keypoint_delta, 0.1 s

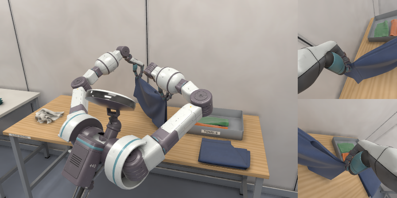R 101 713 1673, 0 100 -1, 88 0 48, 0, tips 22 50 152, 30 70 154, 6 68 153. L -98 672 2040, 1 100 0, -88 1 -48, 0, tips 23 -46 154, 31 -67 156, 6 -65 155. Base. Camera 1799, -1 40 92, 100 2 0

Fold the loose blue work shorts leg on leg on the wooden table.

R487511493t502512496i499489496m500500500 L486511494500500499500500499t501479493i499516494m500506497 B500500500
